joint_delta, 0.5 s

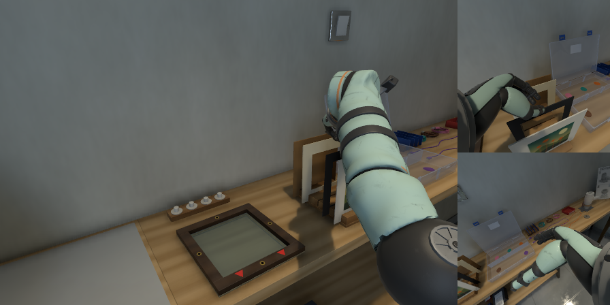R joints 113 80 -32 143 -119 105 -65, 376 -84 346, 23 78 -58, 88 -42 -22, 81, tips 13 -10 103, 18 89 104, 3 90 105. L joints -17 79 55 120 115 -72 73, 451 404 196, 23 -59 -77, -93 -36 -1, 12, tips 13 -27 105, 18 -52 106, 3 -52 105. Torso joints 136. Base. Camera -120 747 413, 92 -11 -37, -13 -99 -5

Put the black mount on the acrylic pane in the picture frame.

R499500500500500499500500 L505500478508481520503499t500499500i500500499m500500500 B500500500
